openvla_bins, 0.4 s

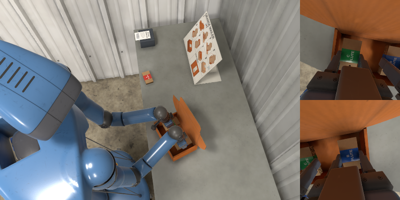R 189 253 1592, 25 37 90, 45 78 -44, 54. L 126 145 1652, 31 33 89, 45 78 -44, 54. Base. Camera 2404, -6 -47 -88

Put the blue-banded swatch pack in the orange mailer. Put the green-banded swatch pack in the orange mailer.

131 149 167 127 129 127 139 131 149 166 128 128 128 138 128 128 128
